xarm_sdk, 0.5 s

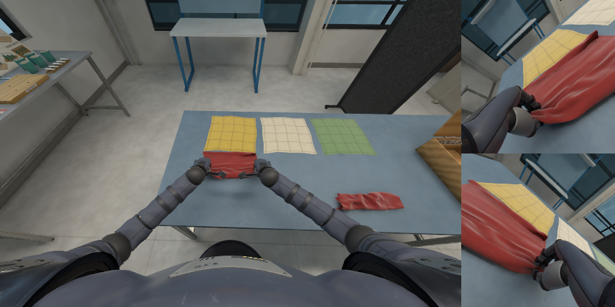R 505 -133 14, 9 0 -100, 100 -2 9, 0, tips 15 42 123, 21 57 125, 4 57 124, -12 53 122, -28 55 109. L 511 116 15, 9 0 -100, -100 2 -9, 0, tips 16 -43 122, 20 -57 125, 4 -57 124, -12 -54 122, -27 -56 110. Base. Head 0 54. Camera 123 0 716, 58 0 -81, 0 -100 0
right.set_servo_cartesian([504.6, -132.8, 14.2, 174.8, -0.1, 89.1])
right.set_gripper_position(0)
right.move_thumb(15.2, 41.8, 122.6)
right.move_index(20.8, 56.6, 124.9)
right.move_middle(3.7, 56.8, 124.4)
right.move_ring(-12.5, 52.7, 121.7)
right.move_little(-27.6, 54.6, 109.2)
left.set_servo_cartesian([510.9, 116.3, 14.5, -174.9, 0.1, -91.0])
left.set_gripper_position(0)
left.move_thumb(15.9, -42.6, 122.2)
left.move_index(20.5, -56.8, 124.7)
left.move_middle(3.8, -56.5, 124.4)
left.move_ring(-12.3, -54.1, 121.9)
left.move_little(-27.5, -56.0, 109.6)
base.move(0.0, 0.0, 0.0)
head.move(0.0, 54.3)

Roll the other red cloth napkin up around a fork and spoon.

right.set_servo_cartesian([502.8, -134.3, 28.2, 174.8, -0.1, 89.1])
right.set_gripper_position(1)
right.move_thumb(16.4, 54.2, 117.7)
right.move_index(20.2, 47.6, 121.9)
right.move_middle(4.6, 52.7, 123.4)
right.move_ring(-12.5, 53.1, 121.7)
right.move_little(-27.4, 54.6, 109.2)
left.set_servo_cartesian([509.2, 117.8, 28.3, -174.9, 0.1, -91.0])
left.move_thumb(16.9, -55.9, 117.6)
left.move_index(20.3, -47.3, 122.0)
left.move_middle(3.9, -53.0, 123.5)
left.move_ring(-12.2, -51.8, 121.9)
left.move_little(-27.5, -53.8, 109.6)
head.move(-0.1, 54.3)
